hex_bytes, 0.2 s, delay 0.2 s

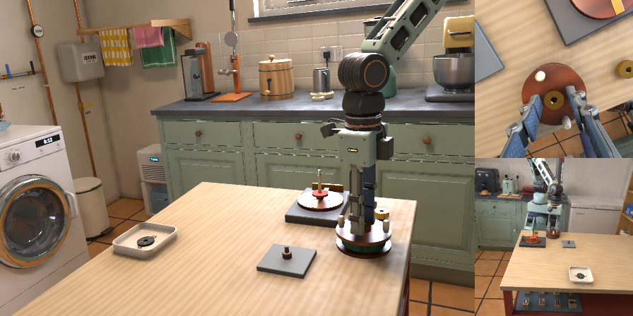R 209 373 736, -1 100 0, 60 0 80, 42. Base. Camera 431, -3 30 95, 100 9 0

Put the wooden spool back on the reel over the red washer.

800800800800800800DBE800800800
